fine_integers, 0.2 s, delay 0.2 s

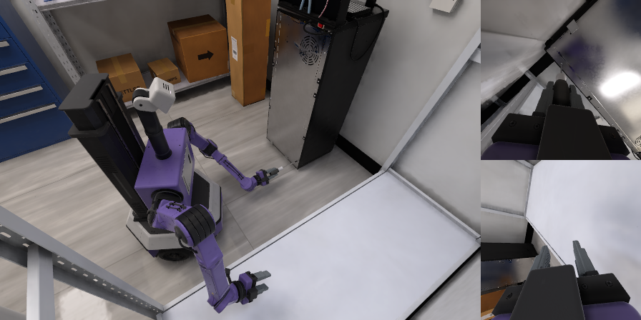R 440 -445 304, 81 31 -50, -21 -64 -74, 47. L 600 242 109, 89 46 -5, -25 58 78, 29. Base. Camera 354 -671 1312, 2 65 -76, 100 -6 -3
43994,-44473,30432,-21599,7302,-10056,4696,60042,24197,10944,3536,16935,10378,2945,0,0,0

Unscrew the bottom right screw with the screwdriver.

43992,-44473,30442,-21599,7301,-10058,4697,60402,24361,11026,-5243,15400,2141,1972,-4,2,2
